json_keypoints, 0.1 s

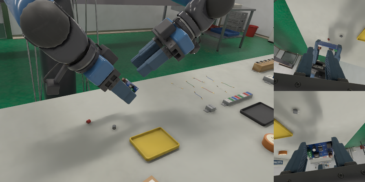R 554 -37 77, 0 71 -71, -100 0 0, 54. L 545 15 129, -25 -65 -71, 97 -18 -18, 29. Camera 937 -281 328, -70 53 -48, 55 83 11
{"right": {"points": [553.9, -121.8, 162.0, 590.8, -37.1, 77.0, 517.0, -37.1, 77.0]}, "left": {"points": [575.4, 94.1, 214.1, 569.1, 11.1, 124.3, 521.4, 19.9, 133.0]}}

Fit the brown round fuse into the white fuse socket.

{"right": {"points": [552.3, -117.3, 162.3, 584.5, -36.0, 74.2, 520.8, -34.3, 75.6]}, "left": {"points": [574.3, 128.6, 227.2, 574.7, 53.3, 129.6, 519.9, 62.6, 138.5]}}
